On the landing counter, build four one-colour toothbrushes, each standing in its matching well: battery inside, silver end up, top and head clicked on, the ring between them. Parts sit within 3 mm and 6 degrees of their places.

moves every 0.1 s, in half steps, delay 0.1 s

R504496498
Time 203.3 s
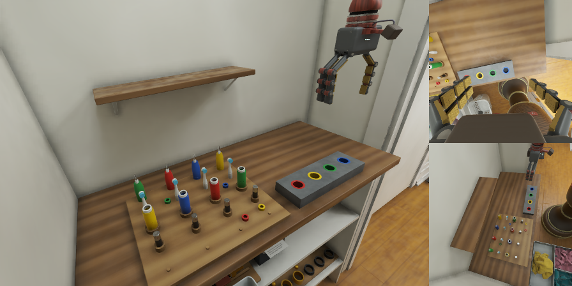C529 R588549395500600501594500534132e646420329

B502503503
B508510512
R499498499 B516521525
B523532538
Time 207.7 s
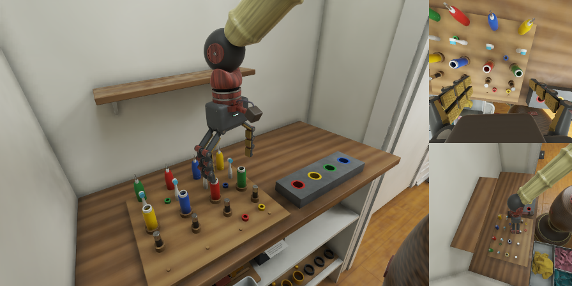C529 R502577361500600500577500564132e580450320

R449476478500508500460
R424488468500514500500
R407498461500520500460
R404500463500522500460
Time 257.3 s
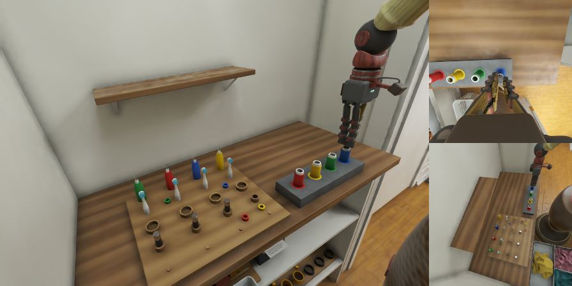C529 R597582391500600500587500549012e620442318

hold
hold
R501502497
hold
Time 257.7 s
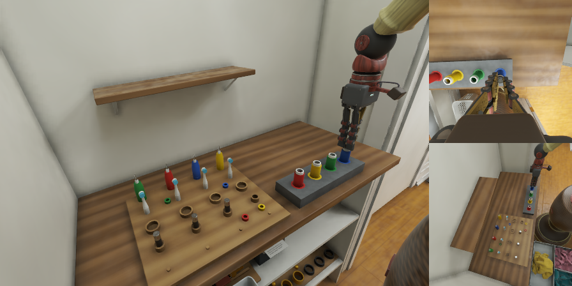C529 R597582391500600500587500549011e620442318

R501500497498500501519
hold
R501498497
hold
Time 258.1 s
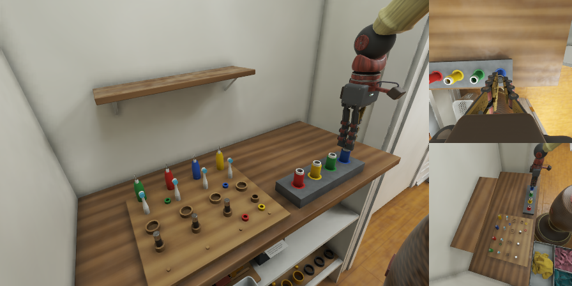C529 R597582391500600500587500549012e619442319

hold
hold
R504496498
hold
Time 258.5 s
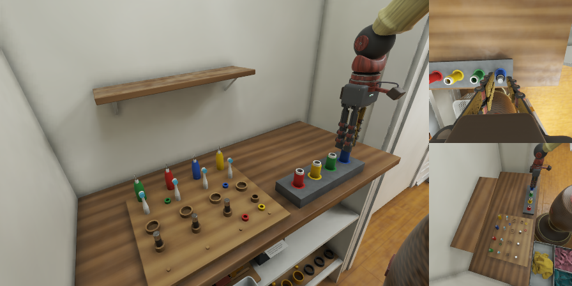C529 R597583391500600499587501549031e620442319

hold
hold
R499474498
R496452495
R488440493
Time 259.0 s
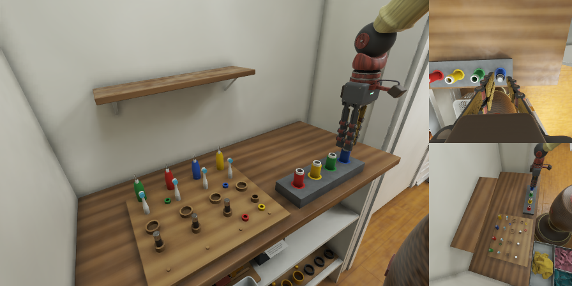C529 R596578391500600500587501549031e620441316

R478448486
R463456483
R451466477500500500500
R439478472
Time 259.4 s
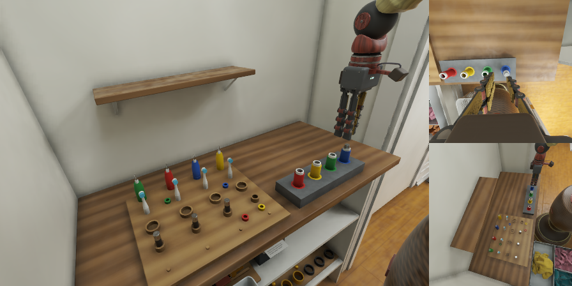C529 R589569388500600500587500549031e621439310

R430488465
R415500459
R406508455
R401514453
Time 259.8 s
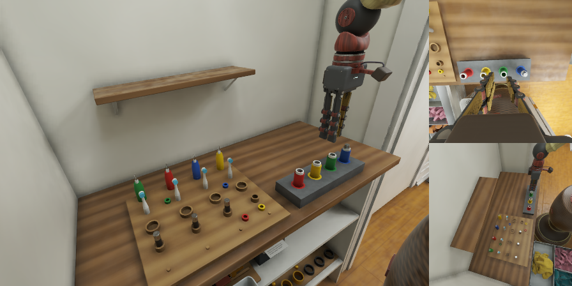C529 R573569380501600500587499549031e618439309

R399514454
R399516454
R398516452
R398516452
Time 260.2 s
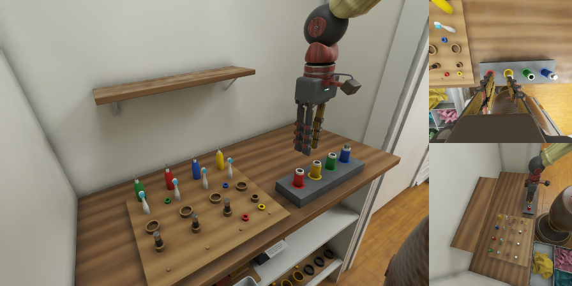C529 R552573371501600500587499549031e610440311

R401516453499500503500
R401516453
R399516454
R399516454
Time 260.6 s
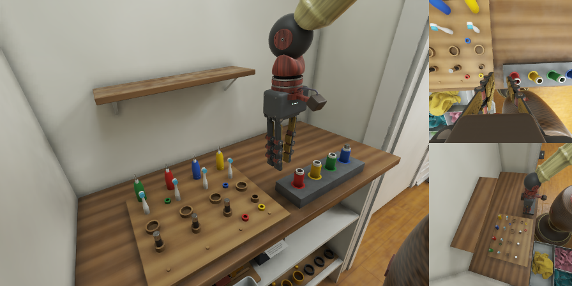C529 R531576361501600500587499549031e599443314

R399516454
R401516453
R403514456
R414516462
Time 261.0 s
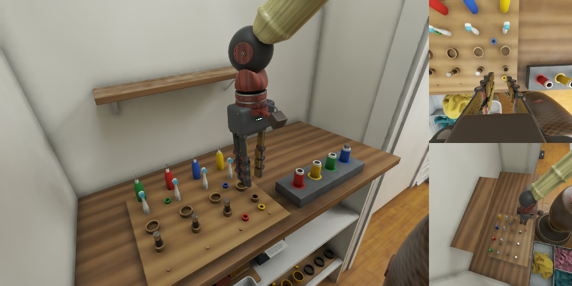C529 R508580351501600500587499549031e586448315

R430518467
R456522479
R479522488
R494514496
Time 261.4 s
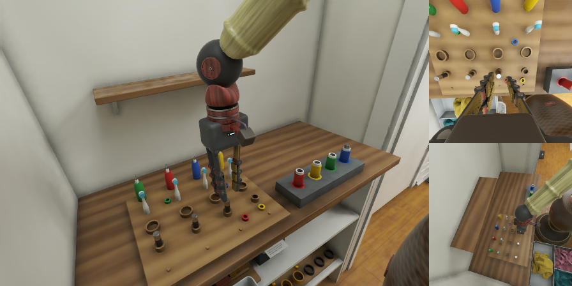C529 R500584347501600500587500549031e577452315

hold
hold
hold
hold
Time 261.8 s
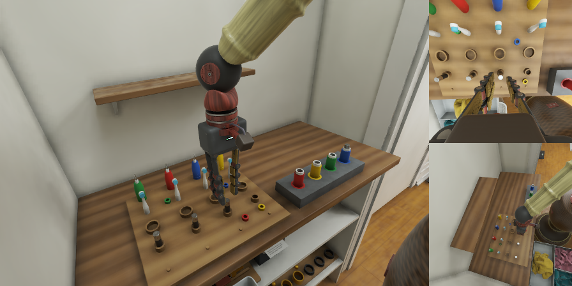C529 R499585347500600500587501549031e577452315

hold
hold
R504496500
hold
hold
R503496501
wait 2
R504508500
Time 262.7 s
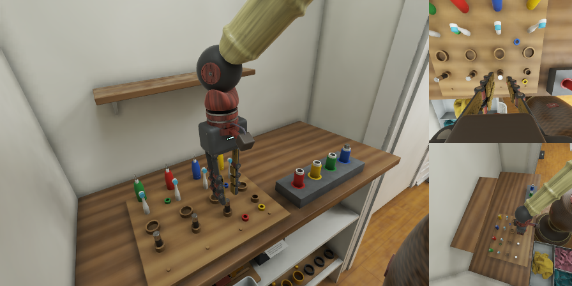C529 R499585347500600500587501549031e577452315

R504520498
R504526498
R500520500
R503512501
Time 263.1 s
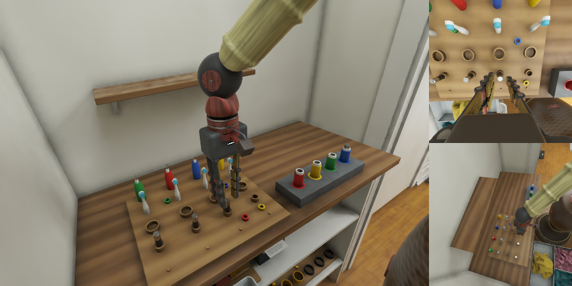C529 R499589347500600500587501549031e575454316

R504502500
hold
R504496498500500500469
hold
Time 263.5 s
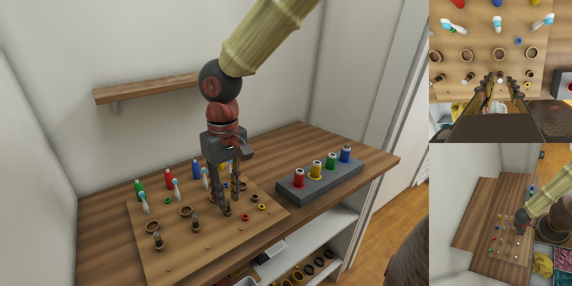C529 R500590347500600500587501549031e575454316

hold
hold
R503496501
hold
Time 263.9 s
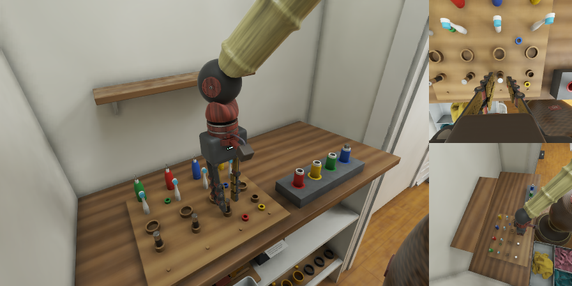C529 R499591347500600500587500549025e575454316

hold
hold
hold
hold
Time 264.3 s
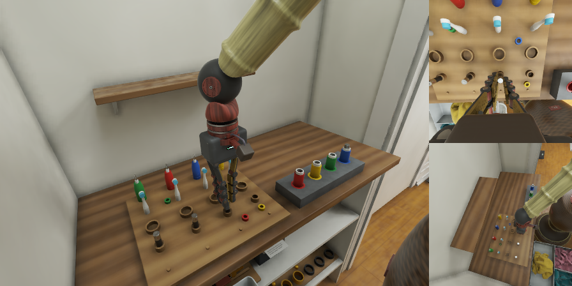C529 R499591347500600500587500549012e575454316

hold
hold
hold
hold
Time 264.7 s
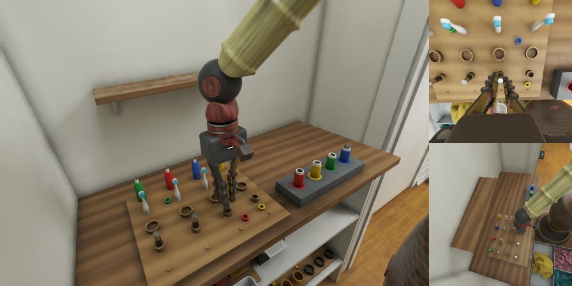C529 R499591347500600500587500549012e575454316

R504476500
R507456501
R528446511
R553454521
R581460534
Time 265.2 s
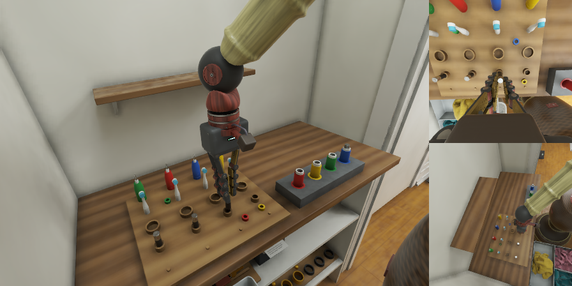C529 R504583349499600500587501549012e582450315

R598462541
R607464546
R610464546
R610464546
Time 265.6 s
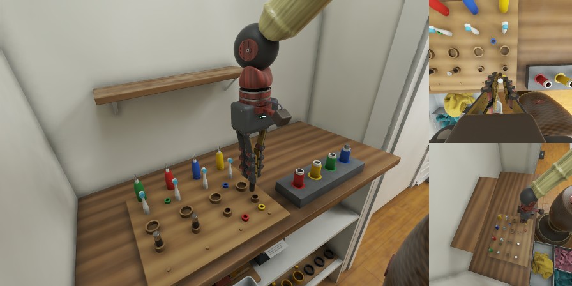C529 R525576358499600499587502549012e597444314

R609464545
R607464546
R608466547
R608464547
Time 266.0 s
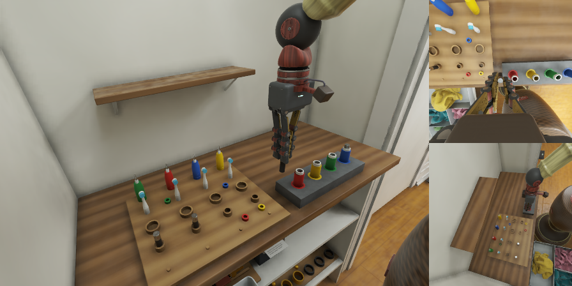C529 R543570366499600499587502549012e611440310

R610464547
R607466546
R603472543
R591482540
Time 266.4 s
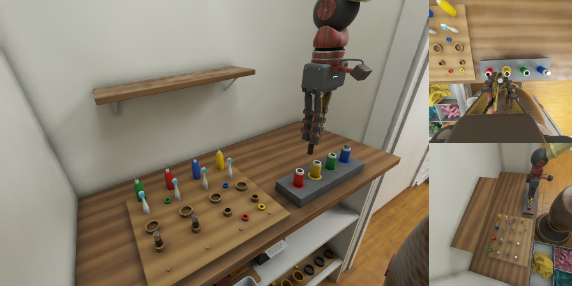C529 R565563375499600499587502549012e620438305

R579494535
R562514527
R545530518
R527538509
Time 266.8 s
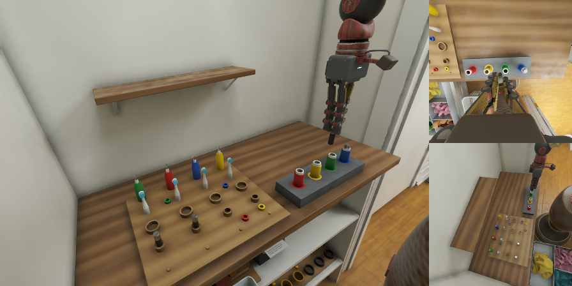C529 R579564381499600499587501549012e621438306

R513534505
R504520500
hold
hold
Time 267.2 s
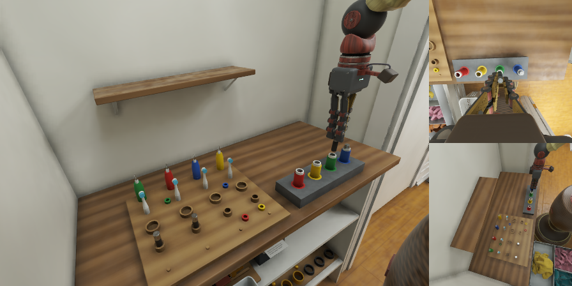C529 R582570383500600500587500549012e620439308

hold
hold
R500502500
R499508498
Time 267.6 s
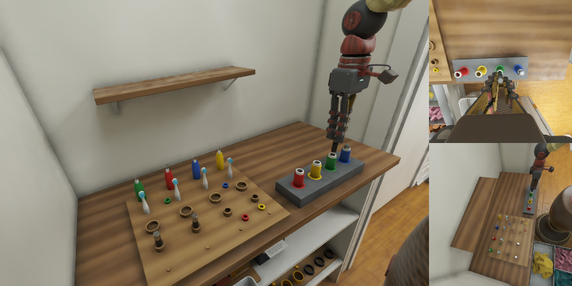C529 R582570382500600500587500549012e620439308

R499518498
R502528499
R504534498
R504534498
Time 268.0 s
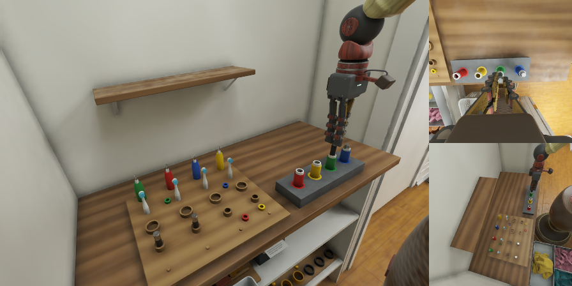C529 R581575382500600500587500549012e618440312

R502534499
R502532499
R502520499
hold
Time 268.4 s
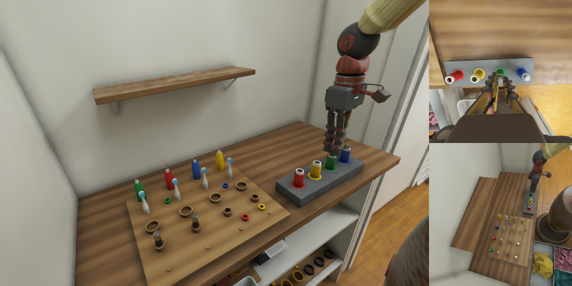C529 R581582383500600500587500549012e616442315

hold
hold
R501498497500500500520
hold
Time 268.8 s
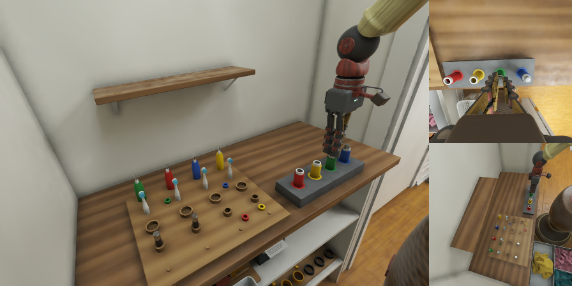C529 R581582383500600500587500549011e616441315

hold
hold
hold
hold
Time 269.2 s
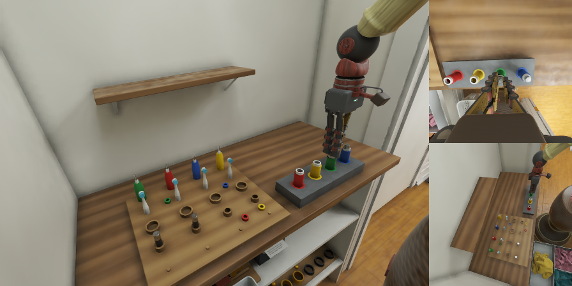C529 R581583382500600500587500549016e616442315

hold
hold
hold
R502472499
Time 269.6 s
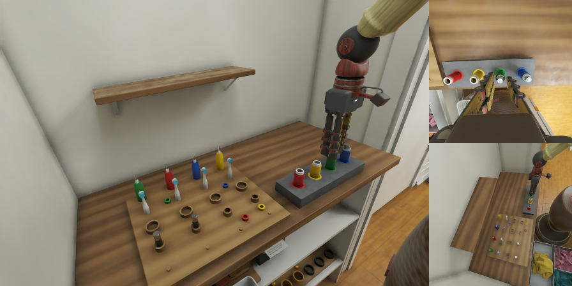C529 R581583382500600500587500549032e616442315

R499448498
R490434494
R479440488
R465450484
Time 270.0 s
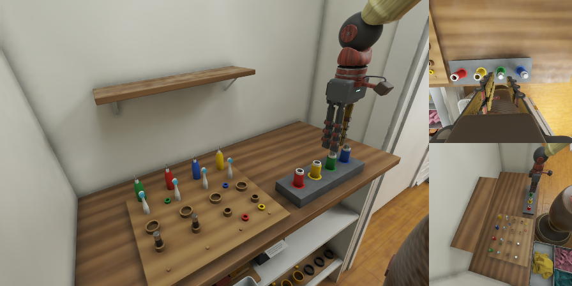C529 R580573381500600500587500549032e619439308

R452460479
R439472470
R427482465
R415496459
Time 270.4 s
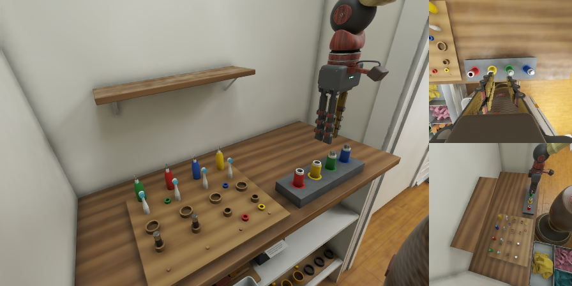C529 R567566376501600501587499549032e619438306

R404508454
R398516450
R396518451
R396520451
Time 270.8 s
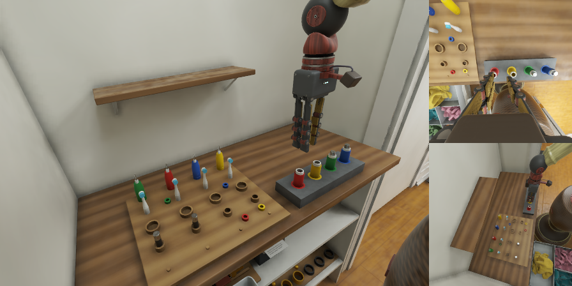C529 R546569366501600501587499549032e610440309

R396520451
R395518449
R396518451
R396518451
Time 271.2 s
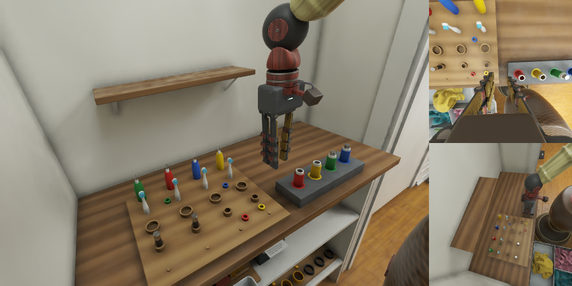C529 R524573356501600500587499549032e597443312

R396520451
R393520450
R394520452
R396518451
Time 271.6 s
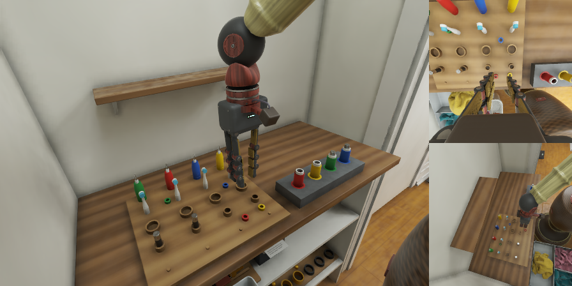C529 R505577347501600500587499549032e582449313

R398518452
R409518455
R424520464
R451524477
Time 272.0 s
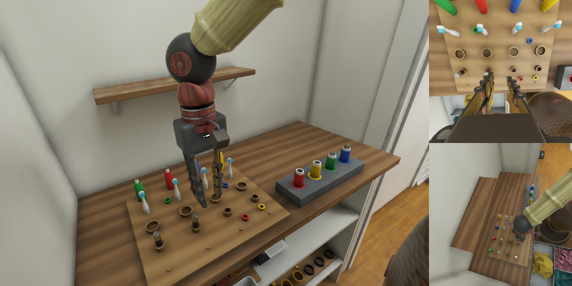C529 R483581337501600500587499549032e568456312

R475524490499502503500
R494516496
hold
hold
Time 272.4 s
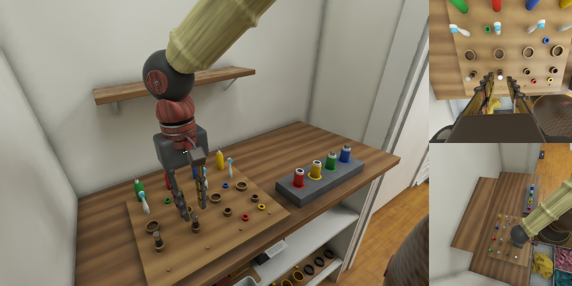C529 R480585336501600500587500549032e565458312

R503496501
hold
R503504501
R504516498
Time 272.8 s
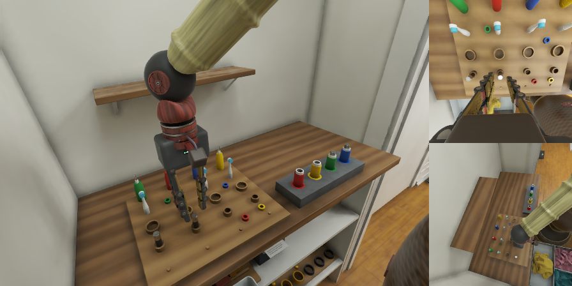C529 R480585336500600500587500549032e565458312

R504524498
R504524498
R504514500
R504504500
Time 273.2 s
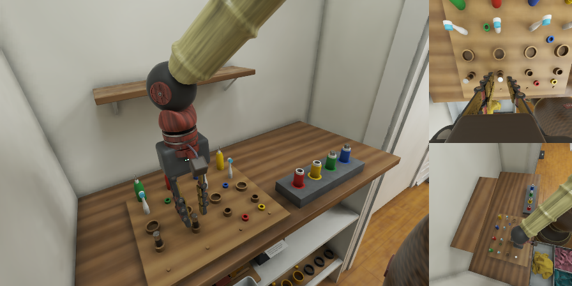C529 R480590336500600500587500549032e563460313

hold
hold
R502496499500500500469
R502498499
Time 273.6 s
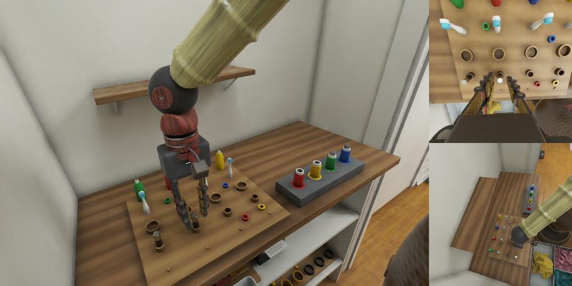C529 R480591336500600500587500549032e563460313

hold
hold
hold
hold
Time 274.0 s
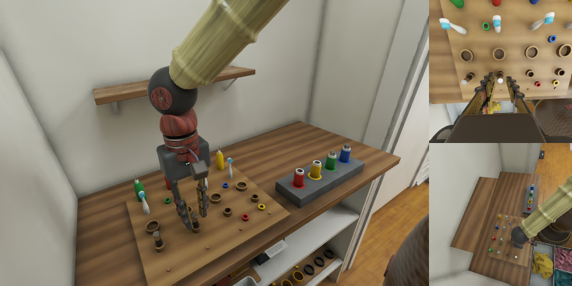C529 R480591336500600500587500549019e563460313

hold
hold
hold
hold
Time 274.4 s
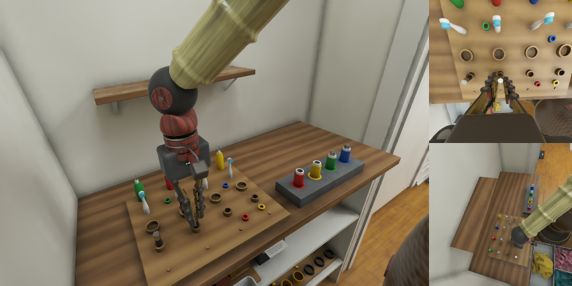C529 R480591336500600500587500549012e563460313

hold
hold
hold
hold
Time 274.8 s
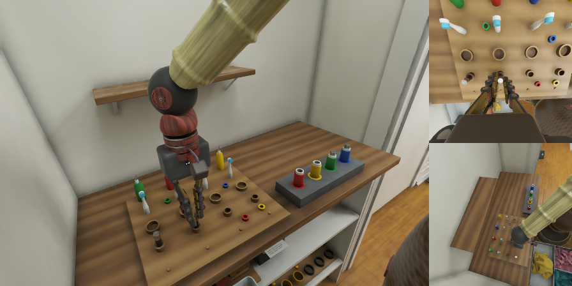C529 R480591336500600500587500549012e563460313

R503476501
R505458502
R522450509
R549460518
R575468530
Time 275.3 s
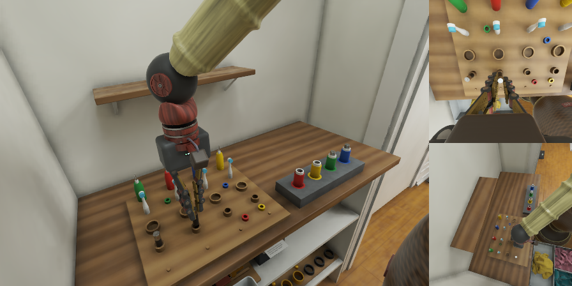C529 R482584337500600500587500549012e569456312

R595472540500500500500
R604474545
R605474546
R604474545
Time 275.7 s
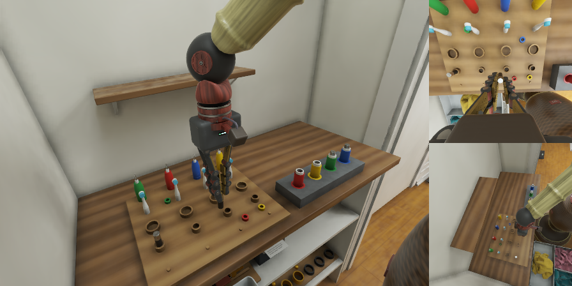C529 R501579345499600499587501549012e584448313

R604474545
R607474546
R607474546
R607476546
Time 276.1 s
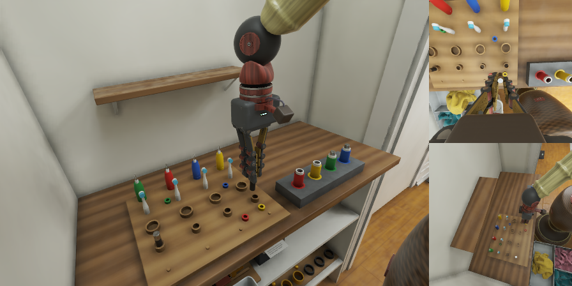C529 R524574355499600499587501549012e599443312

R605476546
R605476546
R605474546
R604476545
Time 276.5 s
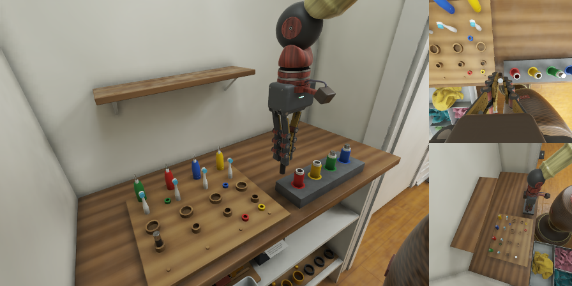C529 R543570363499600499587501549012e611440309

R602478544
R590486538
R574496533
R548510521
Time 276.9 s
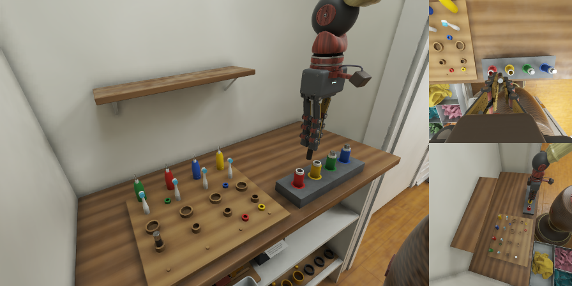C529 R563567372499600500587501549012e618439306

R524518513
R509514505
hold
hold
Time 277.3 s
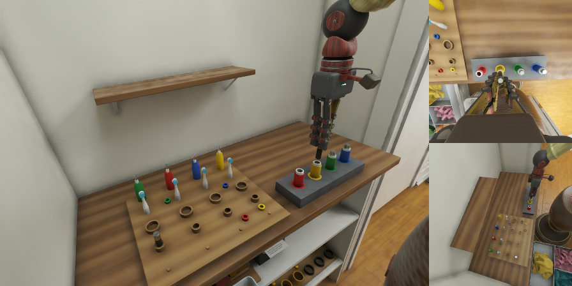C529 R566570374500600500587500549012e618439307

hold
R501502497
R499508498
R499520498
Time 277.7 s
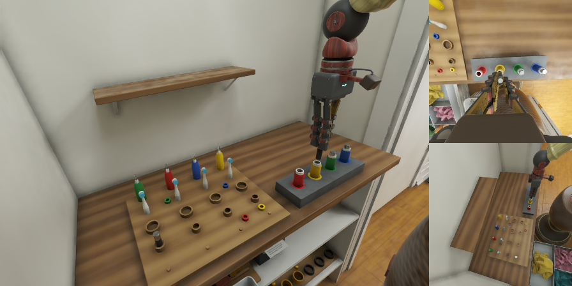C529 R566571373500600500587500549012e617439307

R502528499
R504534498
R503534501
R502534499
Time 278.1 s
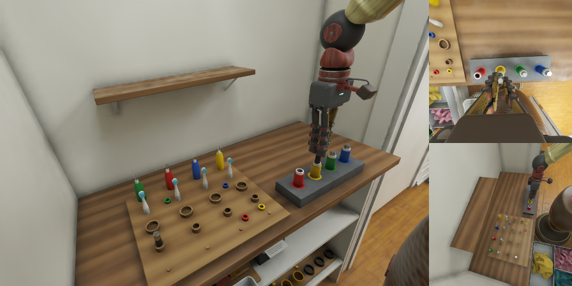C529 R566577373500600500587500549012e615441311

R502532499
R504520498
hold
hold
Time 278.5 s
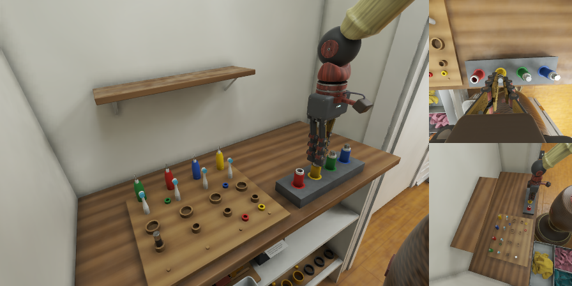C529 R566582373500600500587500549012e613442313

hold
R502498499500500500519
R502496499
hold
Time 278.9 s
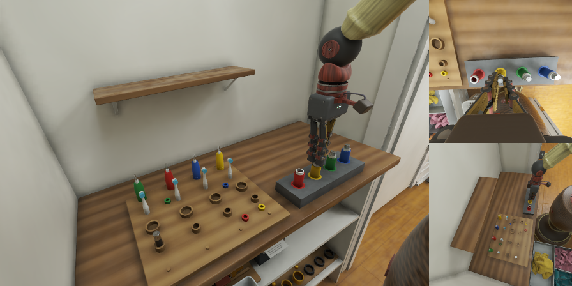C529 R566582373500600500587500549012e613442313

hold
hold
hold
hold
